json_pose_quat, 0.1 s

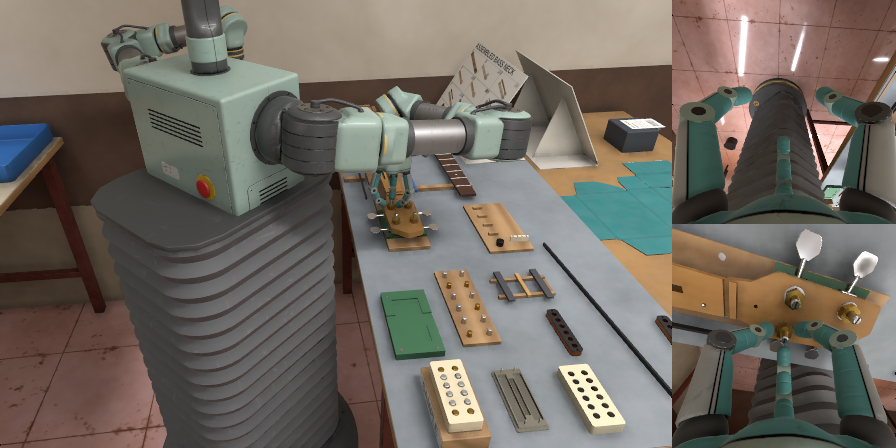R 409 -132 65, 0 0 -100, -87 -49 0, 28, tips 0 -22 147, 19 11 147, -19 11 146. L 380 373 188, 0 -1 -100, 98 -18 0, 80, tips 0 48 147, 42 -24 146, -41 -24 146. Base. Camera -516 -736 709, 64 54 -55, 64 -77 -2
{"right": {"position": [0.409, -0.132, 0.065], "rotation": [0.000, -0.864, 0.504, -0.001], "gripper": 0.028, "thumb": [0.000, -0.022, 0.147], "index": [0.019, 0.011, 0.147], "middle": [-0.019, 0.011, 0.146]}, "left": {"position": [0.380, 0.373, 0.188], "rotation": [0.004, 0.767, 0.641, -0.001], "gripper": 0.080, "thumb": [0.000, 0.048, 0.147], "index": [0.042, -0.024, 0.146], "middle": [-0.041, -0.024, 0.146]}, "base": [0.000, 0.000, 0.000]}

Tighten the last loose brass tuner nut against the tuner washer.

{"right": {"position": [0.409, -0.132, 0.060], "rotation": [0.000, -0.906, 0.423, 0.000], "thumb": [0.000, -0.023, 0.146], "middle": [-0.020, 0.011, 0.146]}, "left": {"middle": [-0.042, -0.024, 0.146]}}
